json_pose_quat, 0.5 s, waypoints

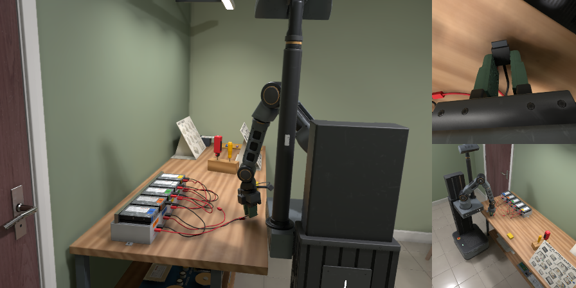R 276 251 36, 10 -14 -99, -82 -57 0, 20. Base. Camera -1046 283 598, 98 9 -20, 10 -99 3
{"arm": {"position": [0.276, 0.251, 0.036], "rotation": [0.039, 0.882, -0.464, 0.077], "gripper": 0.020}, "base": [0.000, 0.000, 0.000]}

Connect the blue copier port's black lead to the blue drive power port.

{"arm": {"position": [0.147, 0.334, 0.077], "rotation": [0.021, 0.976, -0.201, 0.083], "gripper": 0.000}}
